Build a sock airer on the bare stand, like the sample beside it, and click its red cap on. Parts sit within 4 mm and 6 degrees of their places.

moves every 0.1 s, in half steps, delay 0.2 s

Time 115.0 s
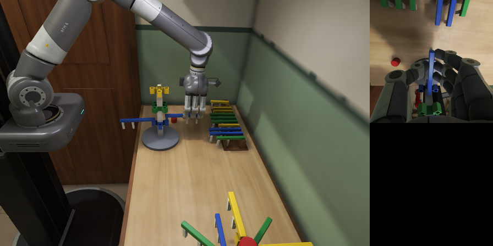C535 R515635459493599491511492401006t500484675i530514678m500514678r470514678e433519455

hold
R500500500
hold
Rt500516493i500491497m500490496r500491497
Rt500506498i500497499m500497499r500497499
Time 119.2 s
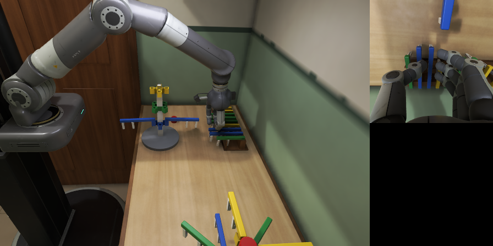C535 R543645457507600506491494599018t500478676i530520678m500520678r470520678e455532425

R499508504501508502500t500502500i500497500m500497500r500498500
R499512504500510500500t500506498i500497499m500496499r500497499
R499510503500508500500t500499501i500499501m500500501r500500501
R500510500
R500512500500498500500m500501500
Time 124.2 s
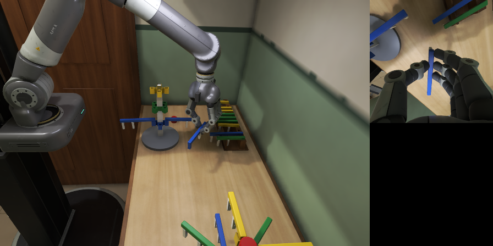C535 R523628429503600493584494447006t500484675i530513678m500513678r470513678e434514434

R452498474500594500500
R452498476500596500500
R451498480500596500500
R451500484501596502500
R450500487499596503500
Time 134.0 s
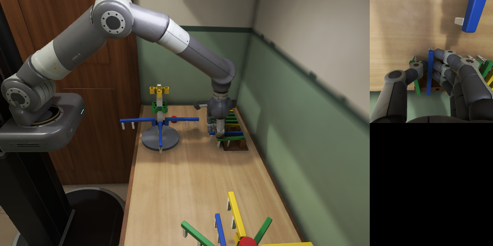C535 R544651451507600506494494600009t500481677i530513679m500513678r470513679e456534422

R499496498t500515494
R499482498m500493498
R500464500
R500450500
R500446500
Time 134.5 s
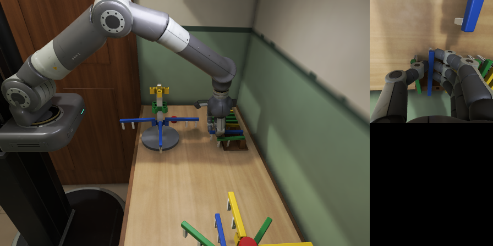C535 R544648451507600506495494600007t500483676i530513679m500514678r470514678e456533422

R500450500
R500464500
R500482500
hold
hold
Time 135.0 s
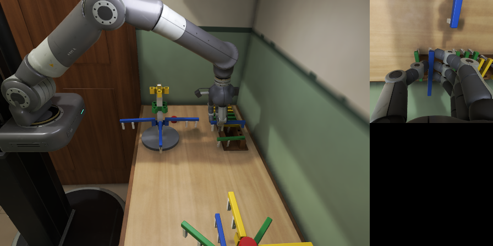C535 R544636451507600506495494600007t500483676i530513679m500514678r470514678e452528422

R494488514
R485476532t500521491i500488495m500490496r500489496
R467472559t500523489i500487494m500488495r500488495
R451476581500506500500t500523489r500487495
R435480590500528500500
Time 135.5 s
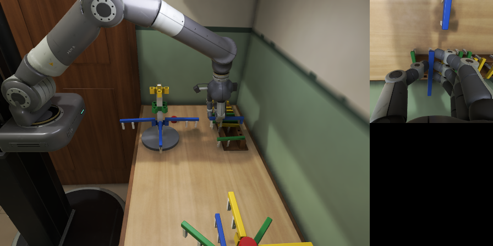C535 R541633456507600506495494600006t500484676i530513679m500513678r470514678e450527424

R424484590500550500500i500487495
R417488581503564501500
R412492573503572501500
R406494560503574501500
R401494553503574501500
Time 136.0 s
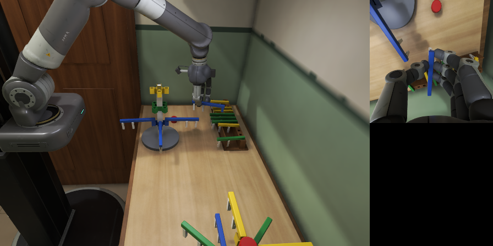C535 R522629479509600504534493594006t500484676i530513678m500513678r470513678e438517435

R398496541503574501500
R397500531503574501500
R397504519503576501500
R399508505502576499500
R418512493500562500500
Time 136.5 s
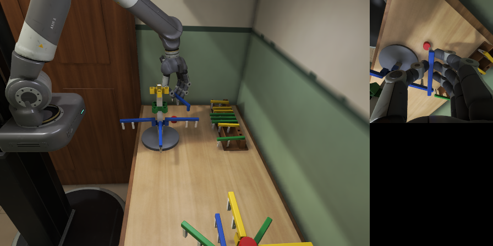C535 R494628491510599499587492549006t500484676i530513678m500513678r470513678e420508443

R447514486501540502500
R474514485501520502500
hold
hold
hold
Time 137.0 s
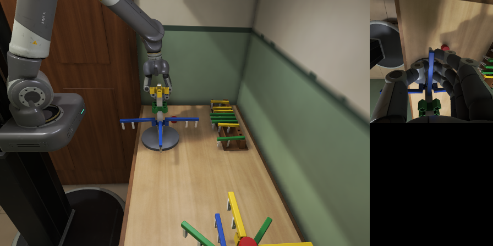C535 R478631489509599496599491510006t500484676i530513678m500513678r470513678e409503443

R500500500
R500504500
R500510500
R500516500
R500520500
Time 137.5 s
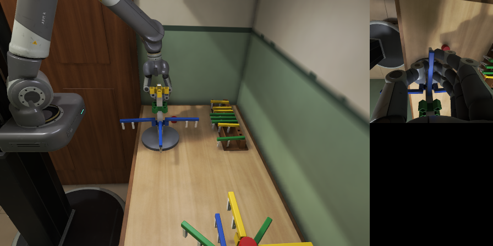C535 R478632489509599496599491510006t500484676i530513678m500513678r470513678e409503443

R498522501
R498524501
R500520500
hold
hold
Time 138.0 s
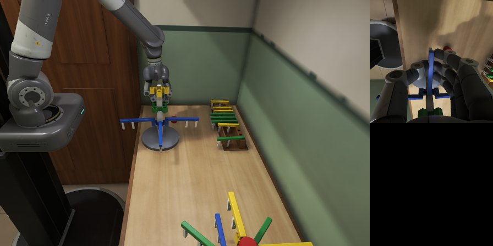C535 R478638489509599496599491510006t500484676i530513678m500513678r470513678e412505445

hold
Rt500512495i500493498m500494498r500494498
Rt500500499i500499500m500499500r500499500
Rt500498500i500501500m500501500r500501500
Rt500498500i500503500m500503500r500503500
Rt500497500i500504500m500504500r500504500
Rt500496500i500507500m500505500r500505500
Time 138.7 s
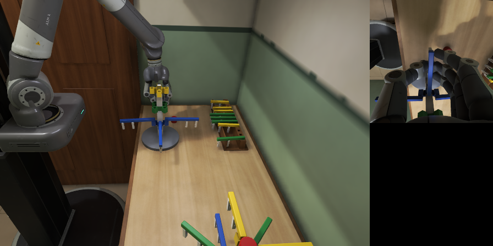C535 R478638489509599496599491510009t500481676i530514679m500514678r470514678e412505446

Rt500497500i500505500
hold
Ri500501500
Ri500500499
R499490498
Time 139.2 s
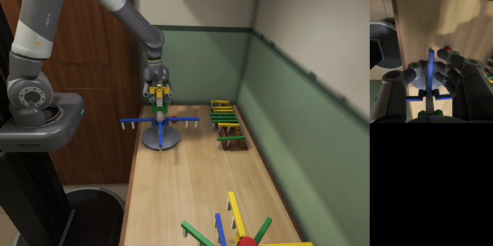C535 R478638489509600496599491510018t500478676i530521679m500519678r470520678e412505446

R499470498
R506462500500496500500
R521468500500490500500
R548480487498474501500
R579484464498452501500
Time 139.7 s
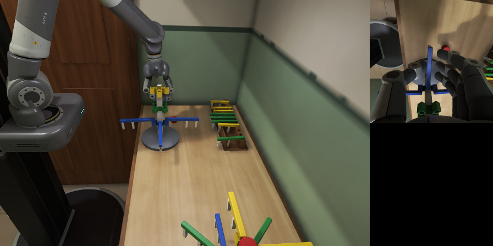C535 R479632489509599496599491512018t500478676i530520678m500520678r470520678e410504444

R599488443499440503500
R606492432499436503500
R607498428500436500500
R604500426499436498500
R606502426499436498500
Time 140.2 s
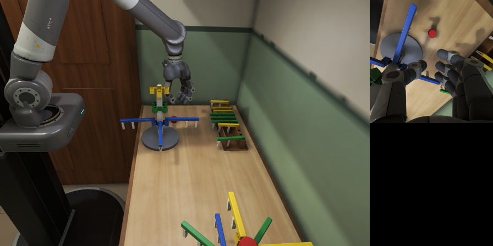C535 R503629476509600500581493558018t500478676i530520678m500520678r470520678e420507439

R606508426499436498500
R604514426499436498500
R602520425497436499500
R597532429497436499500
R589550438499436498500
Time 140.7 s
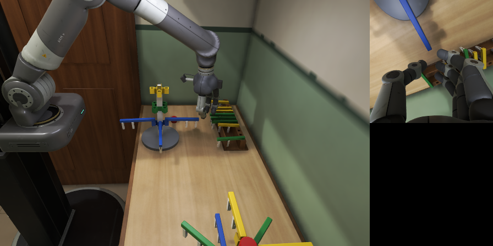C535 R532631456508600504534493594019t500478676i530520678m500520678r470520678e439517429

R567558453499450498500
R536554474499474496500
R512534492501490496500
R501512502
hold
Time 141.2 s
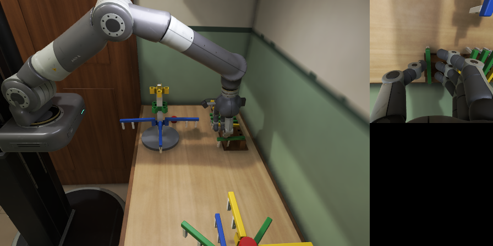C535 R549644443506600506492494600019t500478676i530520678m500520678r470520678e457535419

hold
hold
R500500500
R500502500t500501500m500499500r500499500
R501508496499494504500i500498500
R501514491499490509500
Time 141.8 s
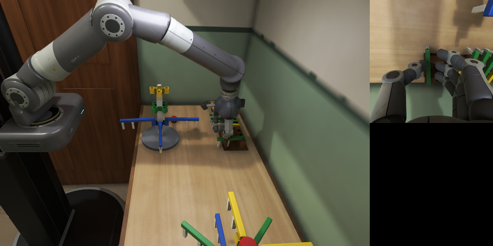C535 R549645443507600507491494599019t500478676i530520678m500520678r470520678e457535419

R504520492498492507500t500501500
R503520495499496503500
R500520500500498500500
R500518500
hold
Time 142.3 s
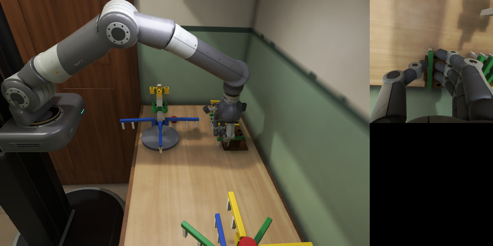C535 R550649442502600506486494599017t500479676i530519678m500519678r470519678e460540419

hold
hold
hold
Rt500505500i500496500m500495500r500495500
Rt500506500i500495500r500494500
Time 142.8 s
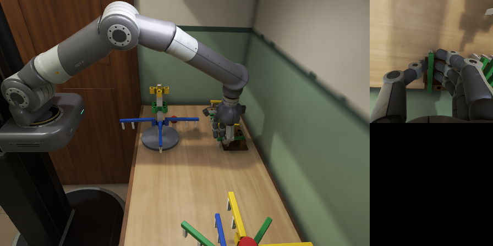C535 R550651442502600506486494599016t500479676i530518678m500519678r470519678e461541419

Rm500494500
Rt500501500i500495500m500494500r500494500
Rt500504498i500499499m500498499r500498499
Rt500509496i500497498m500496498r500496498
Rt500515494i500495498m500495497r500494497
Rt500515494i500494498m500493497r500493497
